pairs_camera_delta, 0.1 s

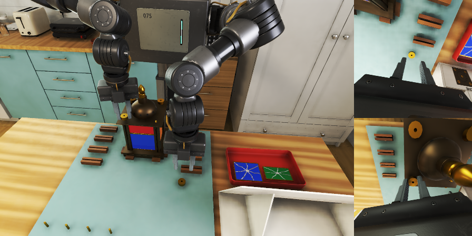R -172 -11 674, -1 78 63, 98 -10 14, 23. L 20 144 632, -1 77 64, 100 6 -7, 36. Base. Camera 610, 1 -78 -63

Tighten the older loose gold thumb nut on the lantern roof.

R: position x=+0 y=+1 z=-1 rotation rx=-0.6 ry=+21.5 rz=+17.8 grip=-23 | L: position x=-2 y=+30 z=+20 rotation rx=-0.6 ry=+0.0 rz=+0.0 | base forward=+0 left=+0 turn_left=+0.0
